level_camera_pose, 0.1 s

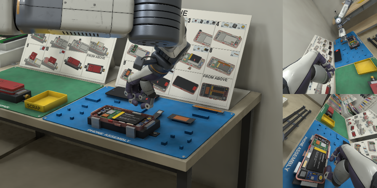R -11 513 1221, -1 100 0, -70 0 72, 5, tips 18 32 107, 18 62 108, 7 43 71, -10 41 62, -21 40 56. L -343 295 1519, 17 98 -11, -94 20 29, 0, tips 14 -39 123, 21 -48 125, 4 -49 124, -12 -51 122, -28 -53 110. Base. Camera 561, 0 36 93, 100 1 0
R497628555499600500430500572005t500500500i500500500m500500500r500500500l500500500 L414574630517598489406520529000t500500500i500500500m500500500r500500500l500500500 B500500500

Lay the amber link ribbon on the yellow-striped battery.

R504628559500600499447501585008t500498500i499502501m500501502r500500502l500500502 Lt500497499i500497500
